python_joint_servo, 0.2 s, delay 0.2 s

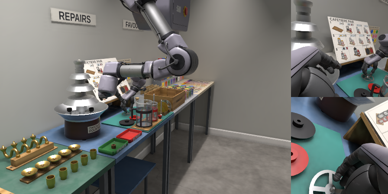R joints -2 20 77 58 -63 -78, 374 -326 49, 0 0 -100, 50 87 0, 19, tips 15 30 124, 22 64 125, 5 64 125, -11 40 66, -27 37 59. L joints -45 6 131 69 -55 -30, 200 83 241, -6 -73 -68, -92 31 -25, 96, tips 15 11 123, 26 -103 125, 5 -104 125, -16 -104 122, -40 -101 104. Torso joints 647. Base. Camera -425 1047 513, 42 -88 -23, -90 -44 1
right.servo_j([-0.036, 0.350, 1.340, 1.015, -1.107, -1.365])
right.gripper.move(0.019)
right.move_thumb(0.015, 0.030, 0.124)
right.move_index(0.022, 0.064, 0.125)
right.move_middle(0.005, 0.064, 0.125)
right.move_ring(-0.011, 0.040, 0.066)
right.move_little(-0.027, 0.037, 0.059)
left.servo_j([-0.785, 0.100, 2.286, 1.199, -0.953, -0.519])
left.gripper.move(0.096)
left.move_thumb(0.015, 0.011, 0.123)
left.move_index(0.026, -0.103, 0.125)
left.move_middle(0.005, -0.104, 0.125)
left.move_ring(-0.016, -0.104, 0.122)
left.move_little(-0.040, -0.101, 0.104)
torso.move(0.647)
base.move(0.000, 0.000, 0.000)

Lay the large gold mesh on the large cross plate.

right.servo_j([-0.204, 0.565, 1.495, 1.273, -1.149, -1.481])
right.move_middle(0.005, 0.065, 0.125)
left.move_thumb(0.015, 0.011, 0.124)
left.move_index(0.026, -0.104, 0.125)
left.move_little(-0.039, -0.102, 0.104)
